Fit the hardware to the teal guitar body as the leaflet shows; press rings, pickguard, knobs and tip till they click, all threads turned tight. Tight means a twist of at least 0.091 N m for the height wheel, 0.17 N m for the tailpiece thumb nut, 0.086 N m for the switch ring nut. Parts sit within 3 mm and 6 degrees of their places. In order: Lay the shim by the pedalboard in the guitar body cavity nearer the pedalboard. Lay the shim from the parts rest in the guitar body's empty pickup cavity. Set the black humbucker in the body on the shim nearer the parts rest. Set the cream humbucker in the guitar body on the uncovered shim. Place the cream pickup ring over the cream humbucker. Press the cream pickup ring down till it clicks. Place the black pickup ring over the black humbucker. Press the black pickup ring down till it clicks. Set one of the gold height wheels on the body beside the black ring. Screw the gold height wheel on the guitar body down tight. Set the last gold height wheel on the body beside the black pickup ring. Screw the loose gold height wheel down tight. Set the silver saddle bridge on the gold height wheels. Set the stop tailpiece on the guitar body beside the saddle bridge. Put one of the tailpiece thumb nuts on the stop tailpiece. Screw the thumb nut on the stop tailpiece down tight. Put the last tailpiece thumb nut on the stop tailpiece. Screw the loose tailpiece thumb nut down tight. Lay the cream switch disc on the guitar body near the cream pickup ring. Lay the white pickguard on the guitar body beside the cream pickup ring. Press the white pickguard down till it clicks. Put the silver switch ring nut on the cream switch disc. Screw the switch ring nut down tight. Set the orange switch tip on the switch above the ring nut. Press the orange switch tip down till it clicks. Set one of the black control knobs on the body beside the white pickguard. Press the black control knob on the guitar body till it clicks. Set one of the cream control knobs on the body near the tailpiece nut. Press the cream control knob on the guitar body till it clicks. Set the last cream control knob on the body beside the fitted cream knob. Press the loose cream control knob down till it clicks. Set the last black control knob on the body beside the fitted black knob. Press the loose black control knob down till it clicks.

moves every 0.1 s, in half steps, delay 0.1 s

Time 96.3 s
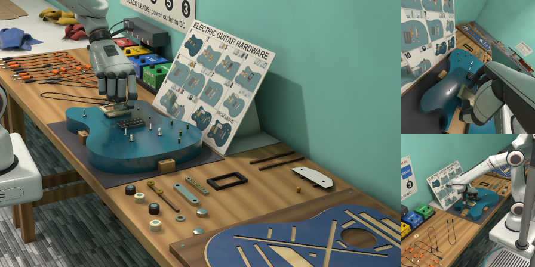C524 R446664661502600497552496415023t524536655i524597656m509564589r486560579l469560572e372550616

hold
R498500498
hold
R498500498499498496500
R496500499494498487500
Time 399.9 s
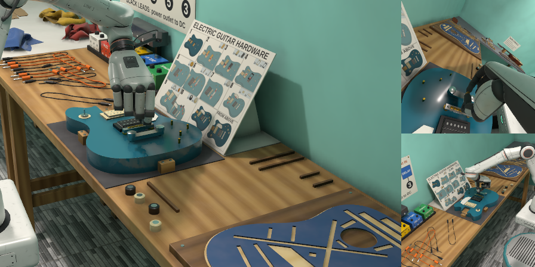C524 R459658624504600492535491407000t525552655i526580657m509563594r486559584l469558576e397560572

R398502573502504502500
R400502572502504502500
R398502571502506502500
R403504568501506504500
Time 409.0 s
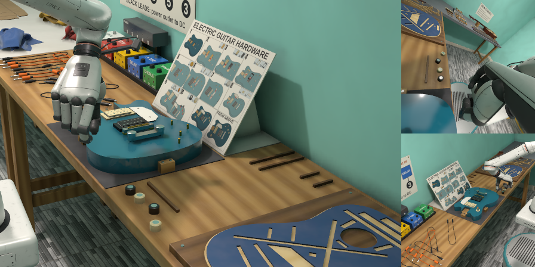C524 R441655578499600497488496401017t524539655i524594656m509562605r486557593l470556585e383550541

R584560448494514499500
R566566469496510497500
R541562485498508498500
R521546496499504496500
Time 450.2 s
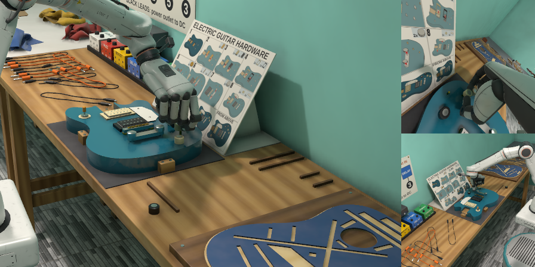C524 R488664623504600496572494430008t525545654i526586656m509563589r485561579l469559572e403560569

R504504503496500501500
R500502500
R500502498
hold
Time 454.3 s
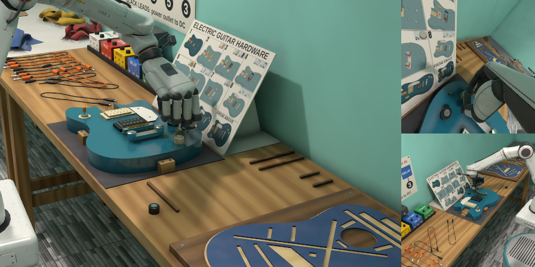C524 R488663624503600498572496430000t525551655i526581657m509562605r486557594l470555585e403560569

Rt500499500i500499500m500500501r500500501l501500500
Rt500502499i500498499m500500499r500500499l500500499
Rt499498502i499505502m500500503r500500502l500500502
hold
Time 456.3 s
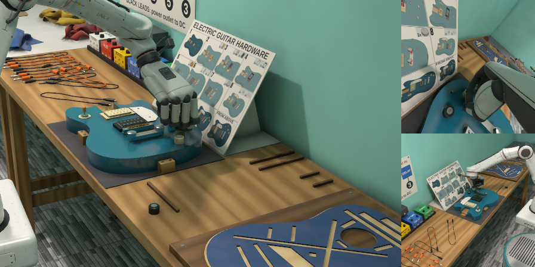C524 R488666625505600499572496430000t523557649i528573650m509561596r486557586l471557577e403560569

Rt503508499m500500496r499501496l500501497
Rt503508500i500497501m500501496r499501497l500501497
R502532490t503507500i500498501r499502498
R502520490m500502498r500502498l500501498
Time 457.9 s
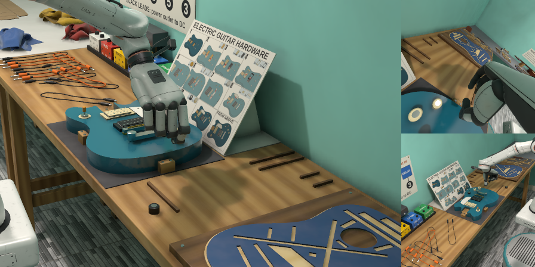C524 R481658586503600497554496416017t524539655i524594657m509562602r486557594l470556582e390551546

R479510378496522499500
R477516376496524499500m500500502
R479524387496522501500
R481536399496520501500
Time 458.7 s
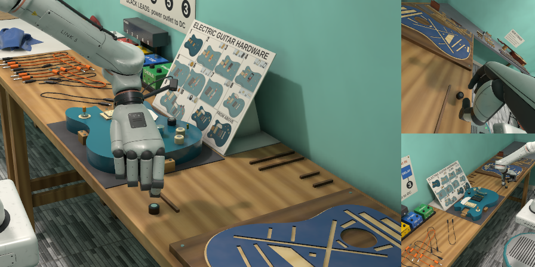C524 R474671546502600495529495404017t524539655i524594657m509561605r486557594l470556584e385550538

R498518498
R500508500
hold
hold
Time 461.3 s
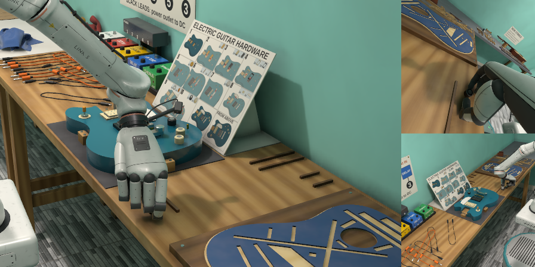C524 R476681546502600495528494404017t524539654i524594657m509561605r486557594l470556584e393551543

Rt500500501
R500500500
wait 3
R500498498500498502500t500503500i500497500
Rt501505500i501495500
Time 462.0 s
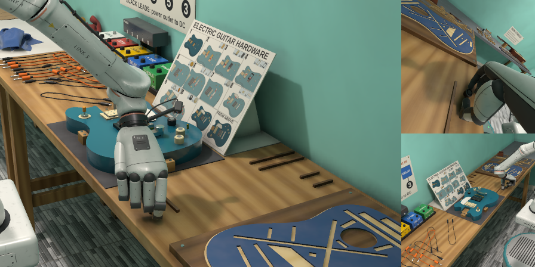C524 R476680546502600494528494404017t524539655i524594657m509561605r486557594l470556584e393551543

Ri501494500
Rt500503500i501494500
Ri501494500
Rt500498499i500499499
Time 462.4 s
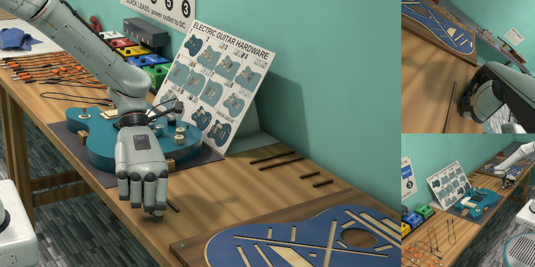C524 R476680546501600494529494404009t525544655i525588657m509561605r486557594l470556584e393551542

Rt500500499i500498498m500500498r500500499l500500499
Rt500504498i500496497m500499495r500500496l500500496
Rt501506498i501495498l501501496
Rm500500495r500500496l501501496
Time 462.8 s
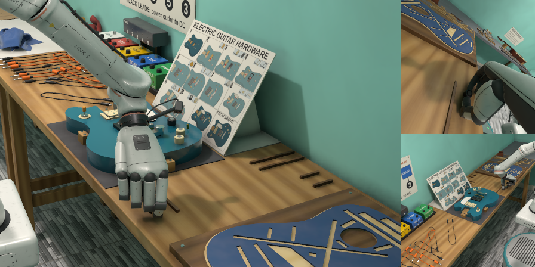C524 R476680546501600494529494404008t524544654i525586656m509561602r486557591l470556581e393551543

Rt501507498i501494498m500500495r500500496l501501497
Rm500500496r500500496l501501497
Rm500500496r500501496l500501497
R498498500m500500496r500501496l500501497
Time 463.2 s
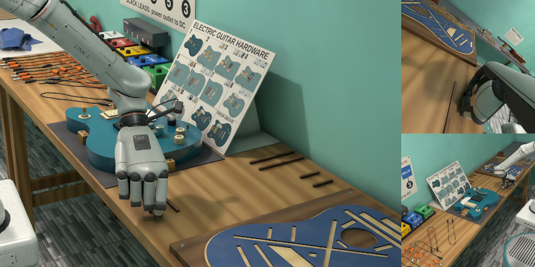C524 R476680546501600494529494404007t525544654i525586656m509561596r486557586l470558577e393551543

R498492500m500500496r499501496l500501497
R500486500m500501496r499501496l500501497
R500480500
R498476500m500502498r500502498
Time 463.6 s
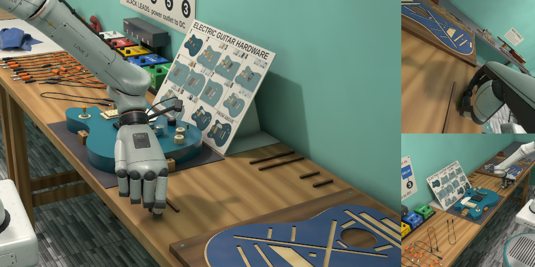C524 R476678546501600494529494404008t525545654i525586656m509562591r486558581l469559573e391550542

R500468500
R501460506
R505440529m500501499r499502499
R510424559
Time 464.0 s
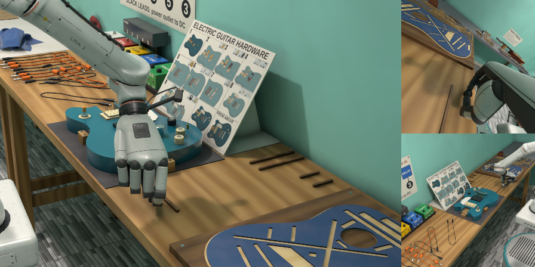C524 R476671547501600494528494404008t525545654i525586656m509563589r486560580l469559573e387550540

R515434588
R519456609
R521474620
R521484624
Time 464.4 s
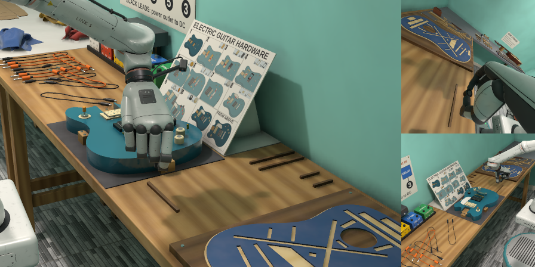C524 R480658567502600493528493404009t525545654i525586656m509564589r485561580l469559572e393551546

R521490624502500500500
R521494624
R523498624
R521502624
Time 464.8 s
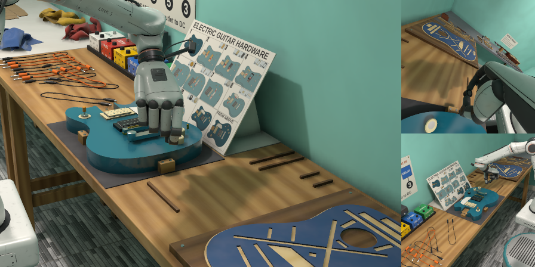C524 R484656594502600493528492404009t525545654i525586656m509564589r485561580l469559572e404557562

R521506620
R520508617
R518512607
R516516594
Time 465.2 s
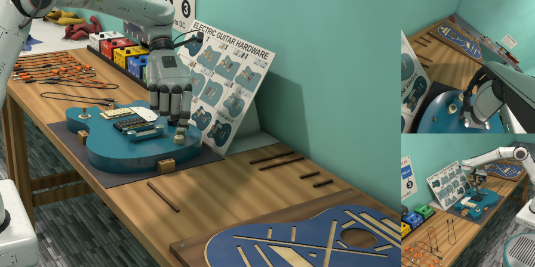C524 R489657620501600492528492404009t525545654i525586656m509564589r485561580l469559572e413569579

R513522573
R511526553
R507524530
R503520515
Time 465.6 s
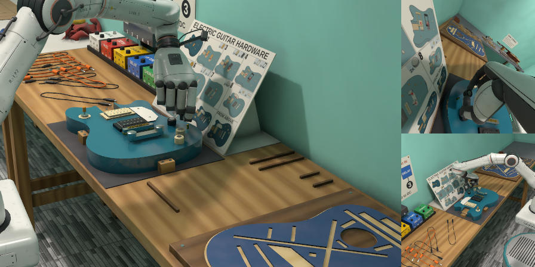C524 R491661635501600493528493404009t525545654i525586656m509564589r485561580l469559572e417579588

R500510502
hold
hold
R500498498
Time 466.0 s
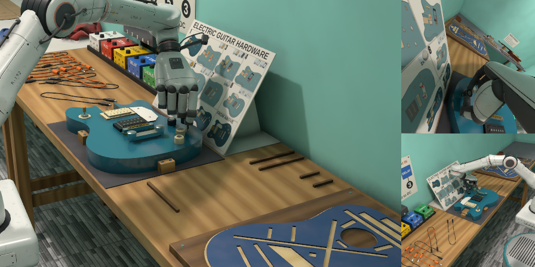C524 R491664636502600494528493404009t525545654i525586656m509564589r485561580l469559572e417579588

hold
R506500501502500500500
R510502502504500503500
R508504499504500503500
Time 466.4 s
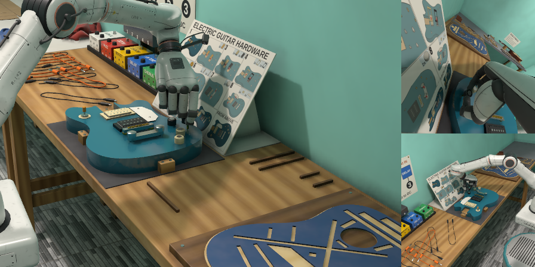C524 R493664636501600495528495404009t525545654i525586656m509564589r485561580l469559572e418580589

hold
R498500498
R498502498
R500506498
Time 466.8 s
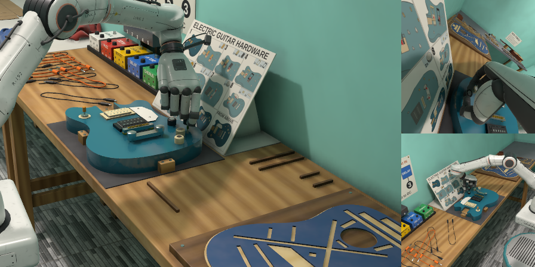C524 R493665636500600496528496404009t525545654i525586656m509564589r485561580l469559572e419580588

R500510498
hold
hold
hold
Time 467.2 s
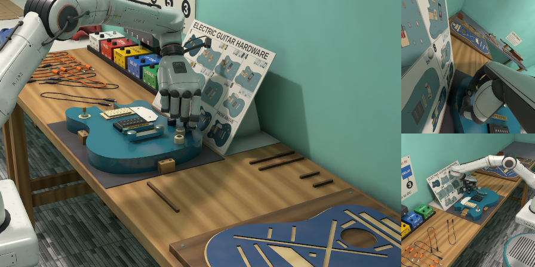C524 R493667636500600496528496404009t525545654i525586656m509564589r485561580l469559572e419580589

R498498498
Rt501509497i501492497m500500501
R498502498t502517493i503484493m500499503r500499502l501499501
R500506498t502516493i503485493m500499502r500499501
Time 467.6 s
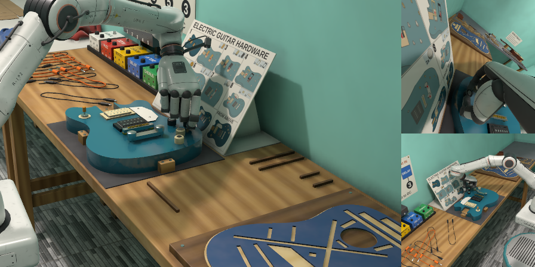C524 R493667636500600496528496404007t525545654i525585656m509564590r485561580l469559573e419580589

Rt500505498i501495498m500500499r500500499l500500501
Rt500499500i500501500l500501499
R498498498t500498500i499502500r500501499
Rt500497500i499502500
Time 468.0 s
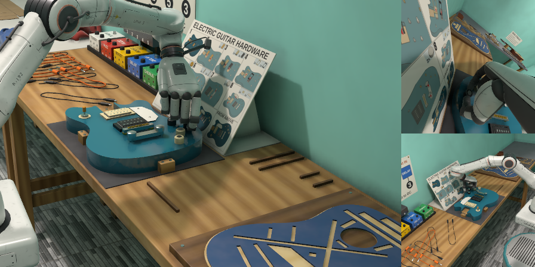C524 R493668636500600496528496404010t525544654i525587657m509564589r486561580l469559573e419580589

Rt500497500i500502499
Rt500496500i500504499
Rt500498500
Ri499503500m500499506r500498505l500500503
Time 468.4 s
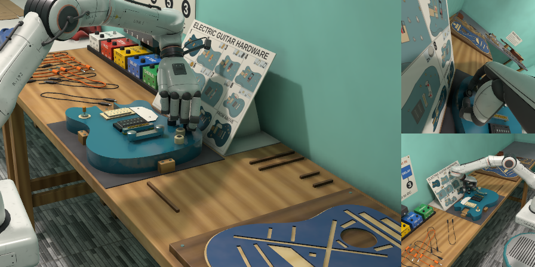C524 R493668636500600496528496404016t525540654i525591656m509564589r486561580l469559572e419580589

Rm500499508l501497507
R501494496i500501501m500500508r500496506l501498504
R501478496t500500501m500500509r500498507l501498506
R498464498t500504501i500498501m500499509r500499508l501498507
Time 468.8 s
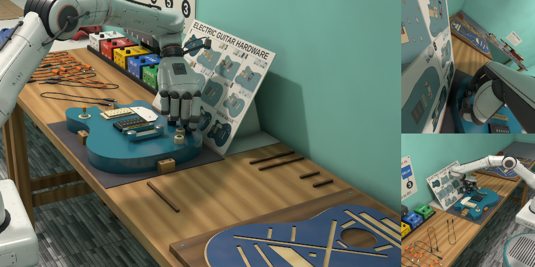C524 R493666636500600496528496404016t524540654i525593657m509563600r486557588l469557579e419580589

R496472497t500509500i501492500l501499506
R496492497502500498500t500502499i500497499m500500502
Rt501509496i502491495m500500497r500501498l500501498
Rt500501500i500496500m500501500r500500501l501500500
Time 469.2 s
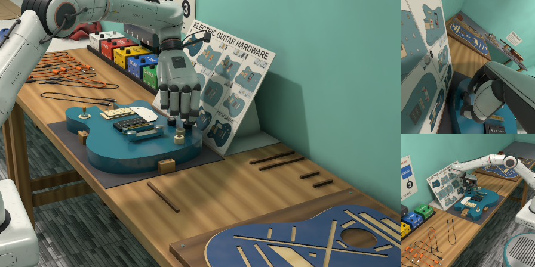C524 R493663636501600497528497404006t525546653i525587655m509562604r486557593l470556584e418578588

Rm500500501r500500501l500500501
Rt499500502i499498502
Rt499503501i500497501
Rt500504500i500497500
Rt501503498i501496498r500500499l501500499
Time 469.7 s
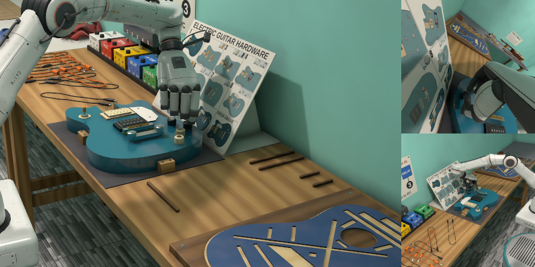C524 R493663636501600497528497404001t524550655i525582657m509562605r486557594l469556585e418578588

Rt501508496i502491495m500500496r500500496l501500496
Rt500499500i500499500m500500501r500500501l501500500
Rt500503499i500497499m500500499r500500499l500500499
Rt500498503i499504503m500500503r500500502l500500502
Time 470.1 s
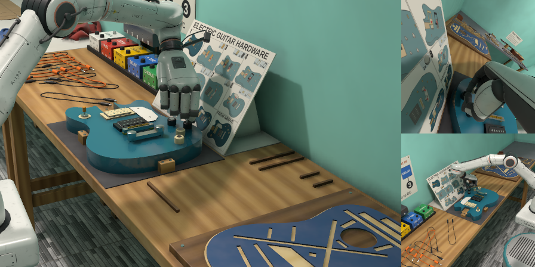C524 R493663636501600497528497404000t525554653i526577655m509561604r486557593l470556583e418578588

Rt500499502
hold
Ri500501500
hold
hold
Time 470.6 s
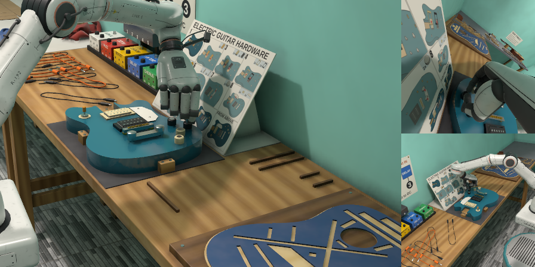C524 R493663636501600497528497404000t525553655i526580657m509561606r486557593l470556585e418578588

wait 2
R499500496
R499506496
R498510498
R498512498
R498518498
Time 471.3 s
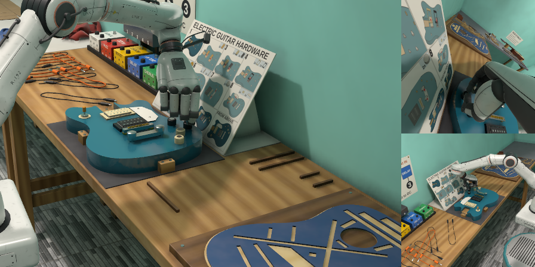C524 R493664636502600497528497404000t524553654i526580656m509561606r486557593l470556585e418578587

R498522498i499501501
R498526498
R498530498t501501500i500499500m499500499
R498534498t501505499i501495499m500500496r500501497l500500497
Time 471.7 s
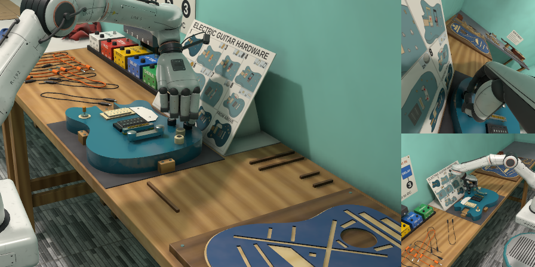C524 R493665636503600498528497404000t524553652i526581654m509562606r486557594l470556585e418578588

R498538498t502510497i502490497m500499495r500500496l501500496
R499538496t503516495i503486495m500500495r500500496l501501496
R499538494t503516495i502488495m500500495r500500496l501501496
R500538490t502512497i500493498m500500495r500500496
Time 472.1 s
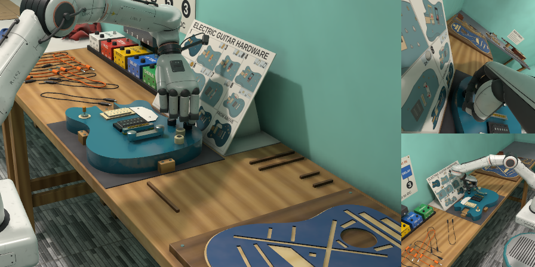C524 R493666637503600498528497404000t524557649i529573650m509561599r486557588l470557580e418579588

Rt502510498i499495499m500500496r500501496l500501497
Rt503508499i500497500m500500496r500501496l500501497
Rt503507500i500498501m500500496r500501496l500501497
Rm500500496r499501496l500501497
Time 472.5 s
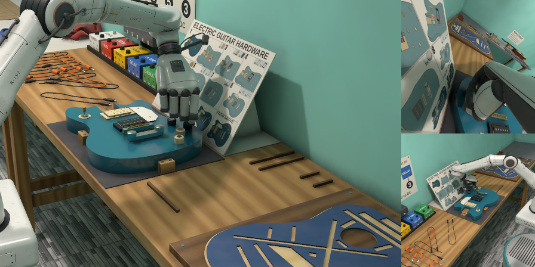C524 R493666637503600498529497404000t523557649i528573650m509561593r486558583l470558575e418579588

R498530489t502506501i499499502m500501497l500501497
R498518489i500499502m500502498r499502498l500501498
R498504489i500500502m500502498r500502498
R498486489t502506501
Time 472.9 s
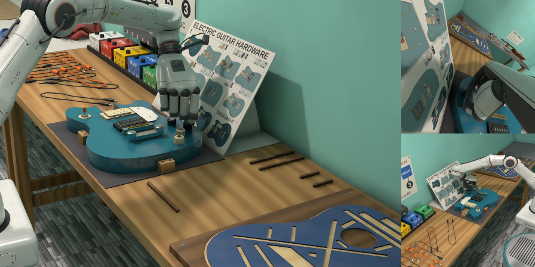C524 R493665637502600497529497404000t524557651i528573652m509563590r486560580l469559573e418579588

R499470492t501503500i499502501m500500501r500501500
R499456496t500491502i498511502m500497505r500499502l501498505
R498438489500498500500t500480504i497522503m500498511r500498507l502497510
R500416478500494500500t499476504i497523502r500497512l501498507
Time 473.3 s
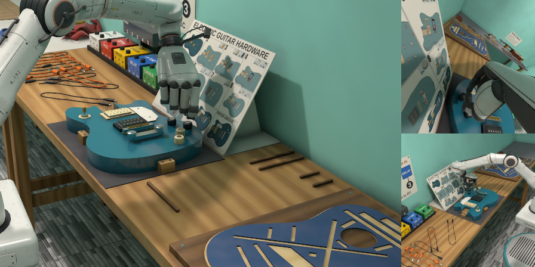C524 R493656635501600497529497404003t524549654i525587656m509561595r486559583l470557578e417576586

R500404455502492500500t499483502m500500509l500499503
R500414429502490500500t499491501m500501506r500499506l500500502
R501432405500488500500t500497498l500500502
R499456390500488502500l500500503
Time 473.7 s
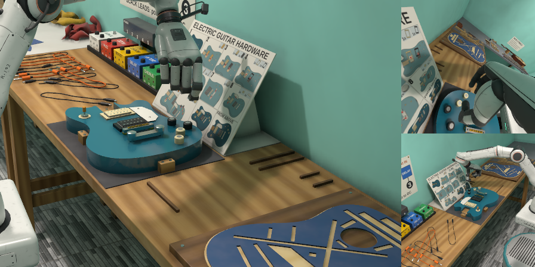C524 R493639622502600498536498407028t523532656i523601656m509562605r486557593l469556582e410564573

R499472382500486502500t500500499
R500484376500488500500l501499502
R499492378500488500500
R501498382500488500500
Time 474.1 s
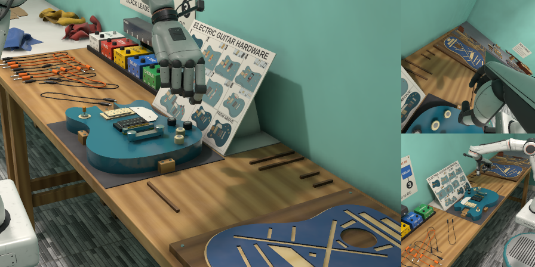C524 R493635596501600500546500411029t523532655i523601656m509562605r486557594l470555585e399554554

R500502398498490500500
R499506414498494500500
R500508441498496500500
R500510465498496500500
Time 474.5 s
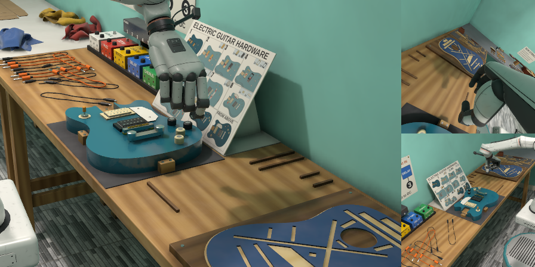C524 R493636578500600501551501414029t523532655i523601656m509562605r486557594l470555585e391551544

R499510484
hold
hold
hold
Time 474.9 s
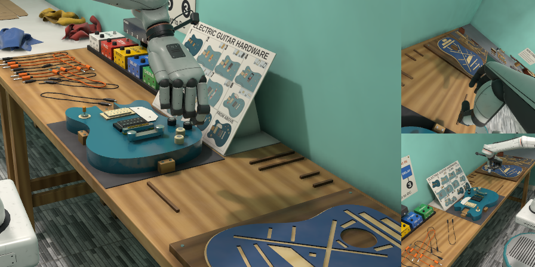C524 R493637576500600500552500415029t523532655i523601656m509562605r486557594l470555585e390550543

hold
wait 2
R500500500
hold
hold
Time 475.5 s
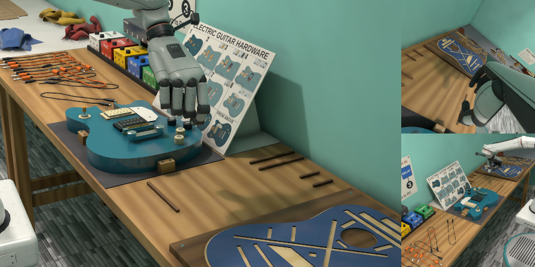C524 R493637576500600500552500414029t523532655i523601656m509562605r486557594l470555585e390550543

hold
hold
hold
hold
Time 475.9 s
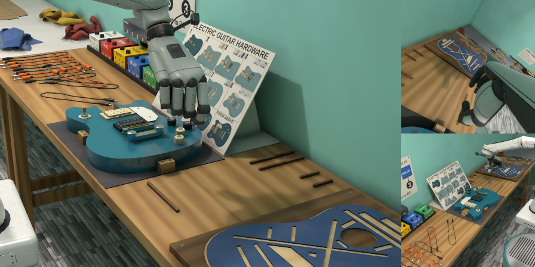C524 R493637576500600500552500414029t523532655i523601656m509562605r486557594l470555585e390550543

hold
hold
hold
hold
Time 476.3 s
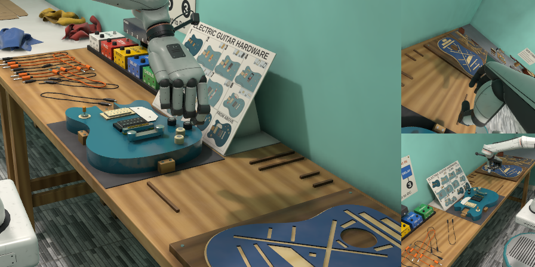C524 R493637576500600500552500414029t523532655i523601656m509562605r486557594l470555585e390550543

done
